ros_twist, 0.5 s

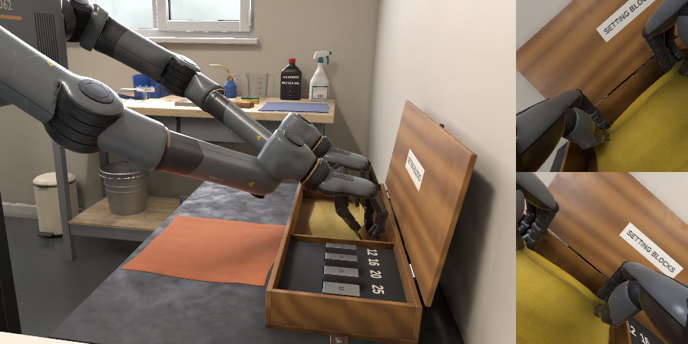R 775 -7 31, 34 0 -94, 94 1 34, 3, tips 16 34 123, 24 51 125, 6 55 125, -14 60 123. L 785 169 29, 33 -4 -94, -93 13 -34, 0, tips 15 -37 125, 24 -52 125, 6 -55 125, -14 -60 123. Base. Camera 652 -824 368, -10 96 -27, 99 11 1

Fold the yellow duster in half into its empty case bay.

right_twist: {linear: {x: 0.000, y: 0.000, z: 0.000}, angular: {x: 0.00, y: 0.00, z: 0.00}}
right_gripper: {position: 0.069}
right_thumb: {thumb_x: 0.000, thumb_y: -0.036, thumb_z: 0.001}
right_index: {index_x: 0.004, index_y: 0.035, index_z: -0.003}
right_middle: {middle_x: 0.000, middle_y: 0.037, middle_z: -0.005}
right_ring: {ring_x: -0.003, ring_y: 0.027, ring_z: -0.006}
left_twist: {linear: {x: 0.000, y: 0.000, z: 0.000}, angular: {x: 0.00, y: 0.00, z: 0.00}}
left_gripper: {position: 0.071}
left_thumb: {thumb_x: 0.000, thumb_y: 0.051, thumb_z: -0.003}
left_index: {index_x: 0.004, index_y: -0.035, index_z: -0.003}
left_middle: {middle_x: 0.000, middle_y: -0.039, middle_z: -0.004}
left_ring: {ring_x: -0.003, ring_y: -0.029, ring_z: -0.005}
cmd_vel: {linear: {x: 0.000, y: 0.000}, angular: {z: 0.000}}
